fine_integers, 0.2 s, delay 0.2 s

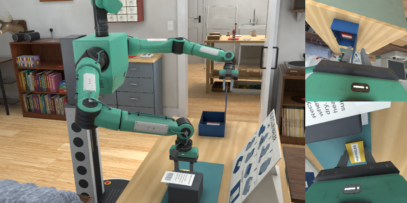R 558 -517 852, 1 0 -100, -99 10 -1, 49. L 739 180 1015, -6 -66 -75, 100 -5 -3, 30. Base. Camera 686 -1646 1563, -20 92 -32, 98 20 -4
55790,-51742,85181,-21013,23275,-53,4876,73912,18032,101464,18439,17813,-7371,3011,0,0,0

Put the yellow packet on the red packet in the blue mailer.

56053,-49873,91859,-21009,23274,-47,3391,73896,18021,101488,18436,17808,-7368,3011,-6,7,2
